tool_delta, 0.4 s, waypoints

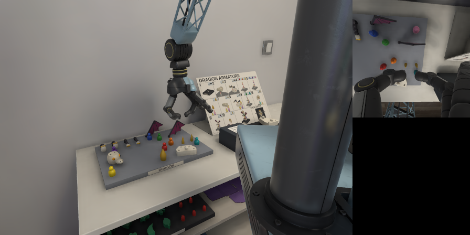R 18 279 785, 4 100 3, 89 -5 46, 18, tips 0 -24 157, 30 121 160, 0 18 158, -30 123 159. Camera 409, -1 34 94, 100 4 0

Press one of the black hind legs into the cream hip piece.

R544351512498500500505t500499501i500505496m500504502r500502498
